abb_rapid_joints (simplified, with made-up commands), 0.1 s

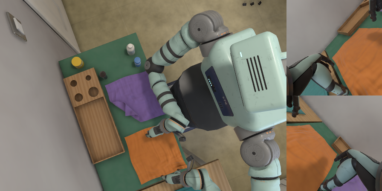R joints 46 6 -64 110 58 -142 133, 358 69 74, 0 1 -100, 100 -1 0, 48, tips 13 -2 105, 12 80 106, 5 37 63. L joints 52 88 -81 140 39 -68 109, 361 278 73, 0 -1 -100, -100 2 0, 48, tips 13 2 104, 13 -80 105, 5 -36 62. Torso joints 281. Base. Camera 386 -3 1165, -4 -10 -99, -93 36 0
T_ROB_R: MoveAbsJ [45.9,6.1,-63.7,110.3,58.4,-142.0,133.2], v10, fine, tool0;
T_ROB_R: g_MoveTo 48.0;
T_ROB_R: Set_thumb [12.7,-1.9,104.7];
T_ROB_R: Set_index [12.2,80.5,105.7];
T_ROB_R: Set_middle [5.3,36.9,62.8];
T_ROB_L: MoveAbsJ [52.0,87.9,-81.1,140.2,38.8,-67.6,109.5], v10, fine, tool0;
T_ROB_L: g_MoveTo 47.5;
T_ROB_L: Set_thumb [13.1,1.9,104.4];
T_ROB_L: Set_index [13.1,-80.3,105.2];
T_ROB_L: Set_middle [5.3,-36.1,62.2];
Set_torso [281.2];
Set_base [0.0,0.0,0.0];

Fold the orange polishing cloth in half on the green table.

T_ROB_R: MoveAbsJ [46.3,6.4,-63.9,109.6,58.1,-140.9,132.8], v30, fine, tool0;
T_ROB_R: g_MoveTo 48.2;
T_ROB_R: Set_thumb [12.7,-1.7,104.6];
T_ROB_R: Set_index [12.2,79.8,105.8];
T_ROB_R: Set_middle [5.3,36.8,62.7];
T_ROB_L: MoveAbsJ [51.9,87.1,-81.2,139.3,38.5,-67.6,109.3], v40, fine, tool0;
T_ROB_L: g_MoveTo 47.3;
T_ROB_L: Set_thumb [13.1,1.2,104.3];
T_ROB_L: Set_index [13.1,-79.7,105.1];
T_ROB_L: Set_middle [5.3,-36.0,62.4];
Set_base [-0.1,-0.1,0.0];
